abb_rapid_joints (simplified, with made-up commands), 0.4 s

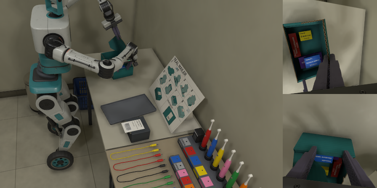R joints 80 34 -87 88 102 -71 -53, 479 -61 886, -10 41 -90, -97 -23 0, 66. L joints 116 24 -98 109 90 -88 7, 473 83 1054, 39 10 -92, 89 23 40, 2. Torso joints 358. Base. Camera 138 -1569 1997, 24 72 -65, 97 -24 9
T_ROB_R: MoveAbsJ [80.3,34.0,-87.4,87.9,102.3,-71.2,-53.4], v10, fine, tool0;
T_ROB_R: g_MoveTo 65.9;
T_ROB_L: MoveAbsJ [115.9,24.2,-98.3,108.6,89.7,-88.2,7.5], v10, fine, tool0;
T_ROB_L: g_MoveTo 2.2;
Set_torso [358.0];
Set_base [0.0,0.0,0.0];

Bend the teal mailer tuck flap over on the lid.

T_ROB_R: MoveAbsJ [79.6,33.5,-88.5,87.8,100.5,-70.2,-52.7], v30, fine, tool0;
T_ROB_L: MoveAbsJ [117.4,21.6,-105.5,115.9,70.8,-87.7,19.0], v100, fine, tool0;
T_ROB_L: g_MoveTo 0.0;
